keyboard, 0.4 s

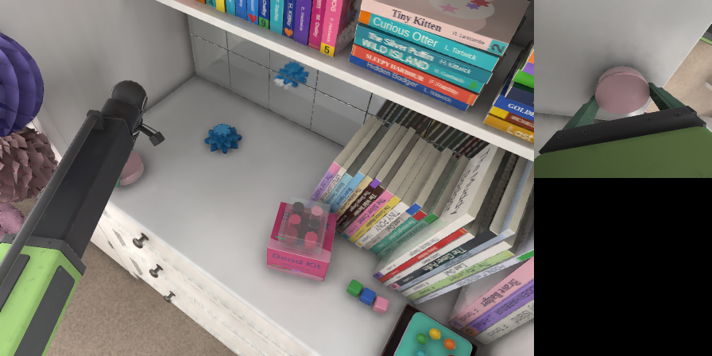R -379 791 655, -34 94 3, -8 0 -100, 101. Camera 816, 1 79 61, 100 -1 0

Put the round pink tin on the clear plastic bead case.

> d1 r36 j1 x13
